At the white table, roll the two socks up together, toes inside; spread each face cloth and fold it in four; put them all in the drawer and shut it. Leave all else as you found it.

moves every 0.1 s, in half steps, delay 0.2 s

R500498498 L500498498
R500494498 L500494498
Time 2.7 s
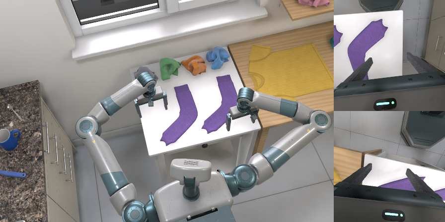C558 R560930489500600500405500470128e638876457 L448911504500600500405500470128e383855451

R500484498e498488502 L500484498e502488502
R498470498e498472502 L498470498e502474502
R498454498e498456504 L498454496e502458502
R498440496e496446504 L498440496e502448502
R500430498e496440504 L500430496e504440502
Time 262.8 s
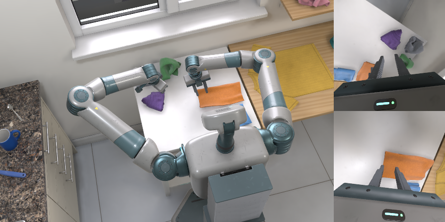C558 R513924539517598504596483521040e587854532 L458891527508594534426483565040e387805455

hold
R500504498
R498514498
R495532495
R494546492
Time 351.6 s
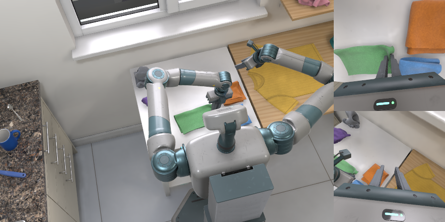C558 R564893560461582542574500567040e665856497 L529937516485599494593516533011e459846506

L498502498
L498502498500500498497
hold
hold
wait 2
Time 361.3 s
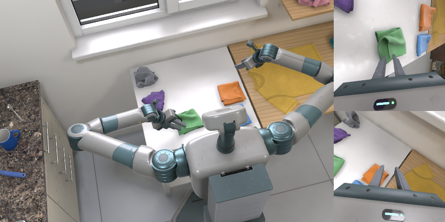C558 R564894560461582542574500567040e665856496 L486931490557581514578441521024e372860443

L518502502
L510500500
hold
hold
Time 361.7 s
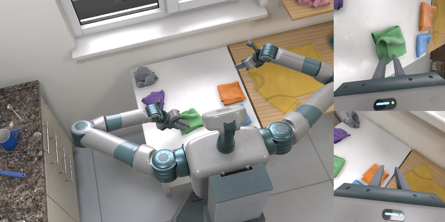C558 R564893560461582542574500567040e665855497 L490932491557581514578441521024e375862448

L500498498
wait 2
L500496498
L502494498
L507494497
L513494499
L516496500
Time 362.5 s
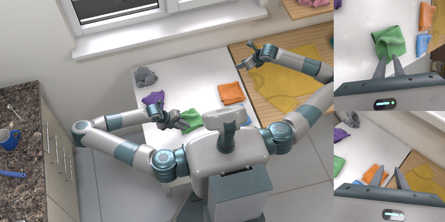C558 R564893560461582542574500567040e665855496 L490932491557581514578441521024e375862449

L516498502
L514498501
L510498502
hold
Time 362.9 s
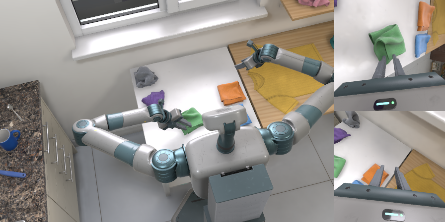C558 R564893560461582542574500567040e665855496 L493932491557581514578441520024e377863451

hold
L500500498
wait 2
L500498498500500500496
hold
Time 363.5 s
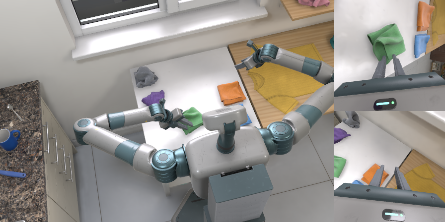C558 R564893560461582542574500567040e665855496 L494932492557581514578441521024e377863452

L500498498500500500496
L500498498500500500496
L498498498502500500496
L498498498502500500496
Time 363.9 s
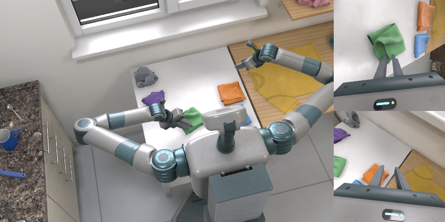C558 R564893560461582542574500567040e665855496 L494932492557581514578441521016e377863452

L498500498500500500496
L500500498500500500497
L500500498500500500497
hold
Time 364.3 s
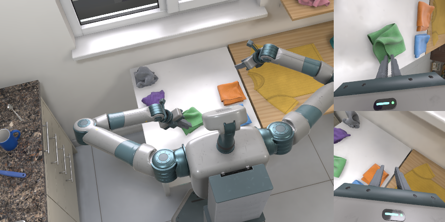C558 R564893560461582542574500567040e665855496 L494932492557581514578441520008e377863452

L500498498500500500497
hold
hold
hold
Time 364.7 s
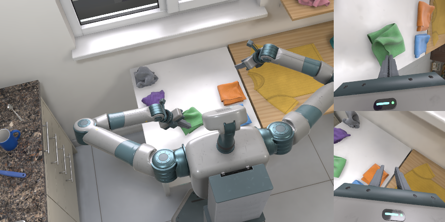C558 R564893560461582542574500567040e665855496 L494932492557581514579442520003e377863452

hold
L500498498500500498506
hold
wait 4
L498498498
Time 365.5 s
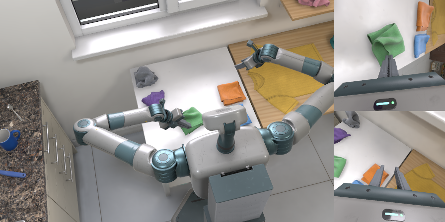C558 R564893560461582542574500567040e665855496 L494932492557581514578441520003e377863452

L497496495
L494494492
L490492490
L487492485
L484492482
L482494480
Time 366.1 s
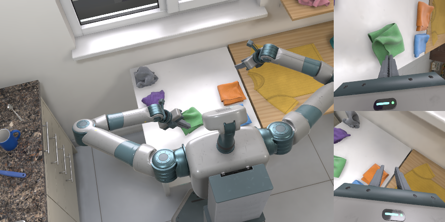C558 R564893560461582542574500567040e665855496 L493931491557581514578441520003e377863451

L480498479
L482502481
L486504482e491492484
L489502487e496490491
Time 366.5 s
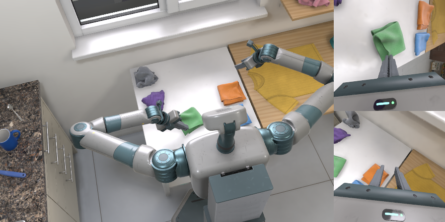C558 R564893560461582542574500567040e665855496 L490930488557581515578441520003e374862447

L492500490e497494493
hold
L499500496
hold
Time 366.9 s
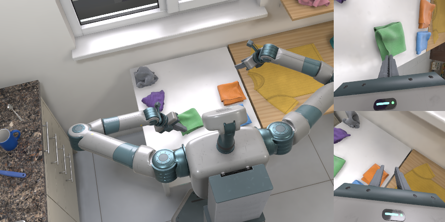C558 R564894560461582542574500567040e665856496 L488931487557581514578441520003e373861444

hold
L500498498500500500523
hold
hold
hold
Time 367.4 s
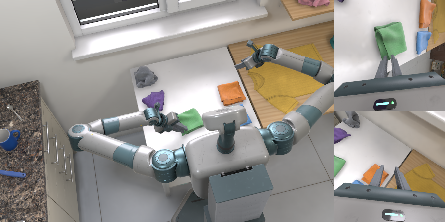C558 R564893560461582542574500567040e665856496 L488931486557581514578441520026e373861444

hold
L498496498
L498494498
L497492497
L498492498
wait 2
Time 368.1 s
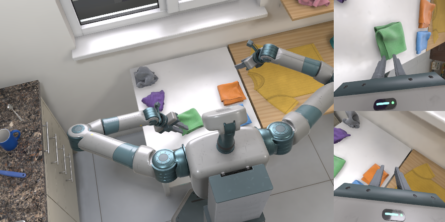C558 R564893560461582542574500567040e665856496 L488930486557581514578441520026e372861444

hold
L494494499
L488490497
L475480494
L462472494
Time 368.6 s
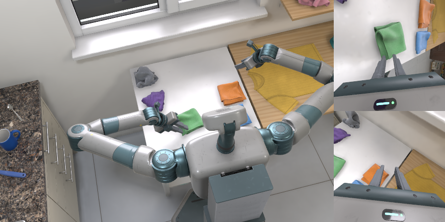C558 R564893560461582542574500567040e665856496 L488930486557581514578441520026e372860443

L448458503500496500500
L439448515500490500500
L434442530500486500500
L435444541500486500500
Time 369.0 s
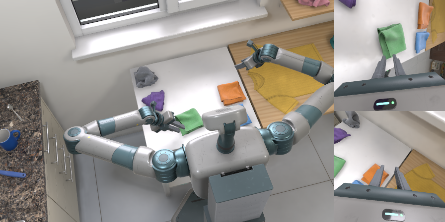C558 R564893560461582542574500567040e665856496 L482926486557581515578441521026e369857438

L442448546503488503500e488464471
L451456546505492505500
L463466535510504508500
L473476527516518512500
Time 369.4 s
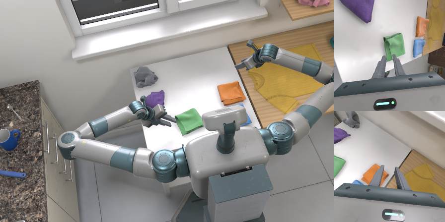C558 R564893560461582542574500567040e665856496 L472917492556581519576441526026e366851429

L481480518521528515500
L484482515523532517500
L487484513523532517500
L487486513521534517500
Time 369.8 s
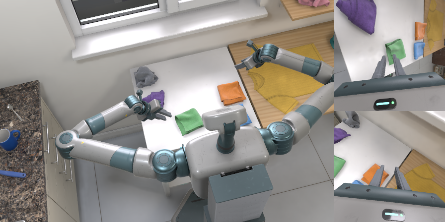C558 R564893560461582542574500567040e665855496 L467912497553582522581444517026e366848429

L489486514521534517500
L489486514521534517500
L489488512523534517500
L489488512523534515500
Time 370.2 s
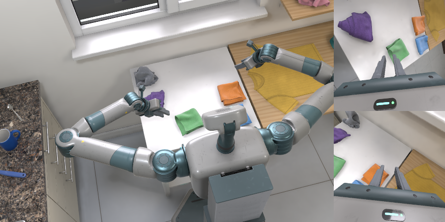C558 R564893560461582542574500567040e665855496 L464910500549584523587451495026e366847430

L490488510523534515500
L490488510521532515500
Re500502502 L490488510521532517500e502486509
L491488510523532517500
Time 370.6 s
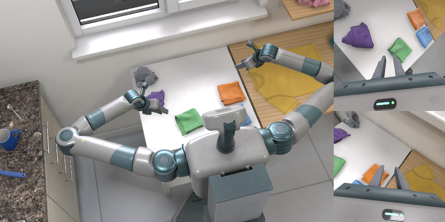C558 R564893560461582542574500567040e665855496 L463908502546586524588461472026e367846431

L491488510523534517500
L491490510523534517500
L492490508521534517500
L492492508521532517500
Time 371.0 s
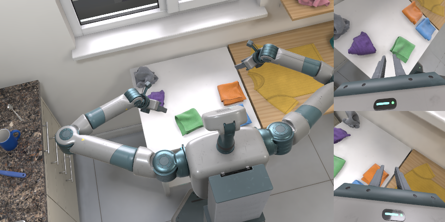C558 R564894560461582542574500567040e665856496 L461907504542587527584474452026e367844432

L492490508521532515500
L494490509523534515500
L494490509523534515500
L494492507523534517500
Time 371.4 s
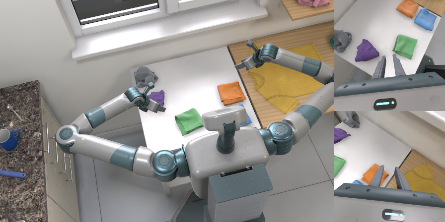C558 R564893560461582542574500567040e665855497 L460905506539587530575489435026e367843433

L494492507521532517500
L494492507521532517500
L494492507521534517500e500490500
L495492505523534517500
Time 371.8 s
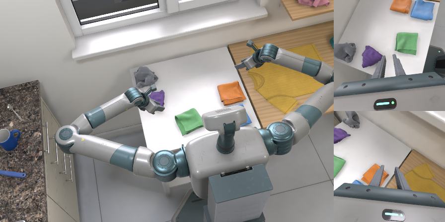C558 R564893560461582542574500567040e665855497 L459904507537587533561504421026e367843432

L497492505523534517500
L497494505523532515500
L497494503521534515500
L497494503521534515500
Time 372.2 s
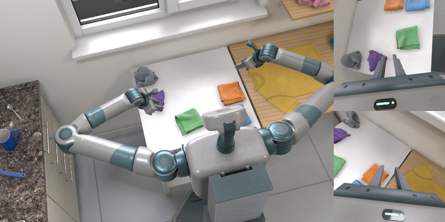C558 R564893560461582542574500567040e665855497 L458903509536586537544520412026e367842432

L497494503521534517500
L499494504523532517500
L499496504523532517500
L500496502523532517500
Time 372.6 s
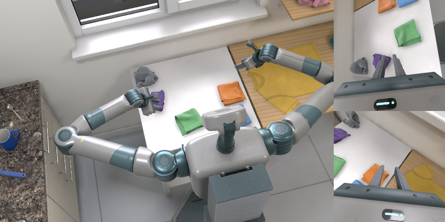C558 R564893560461582542574500567040e665855497 L457902510536584540525533409026e366842430

L500496502521534517500
L500496502521534517500
L500496502521534515500
L500496500521532515500
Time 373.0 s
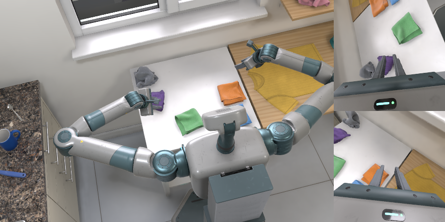C558 R564893560461582542574500567040e665855496 L457902510535582545504546411026e366843429

L500496500519528515500e494498488
L500496498516524512500
L500496498512518509500
L500498498509512506500
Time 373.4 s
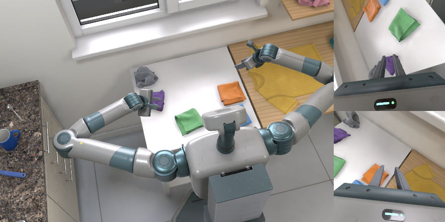C558 R564893560461582542574500567040e665855496 L457901511537580547484556419026e365843427

hold
hold
hold
L500498502498498498514
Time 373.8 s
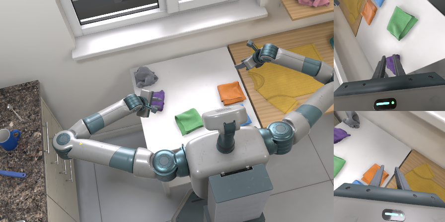C558 R564893560461582542574500567040e665855496 L457901511537579549474559424026e365843426

L499500506498494498500
L495502513497486493500
L492504519498480491500
L488506528495470487500
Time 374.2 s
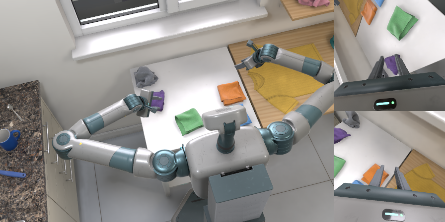C558 R564893560461582542574500567040e665855496 L457901511537579549475559423040e365843426

L484508535495464485500
L483510539494458482500
L481512541494456482500
L480510543494454482500e506510526
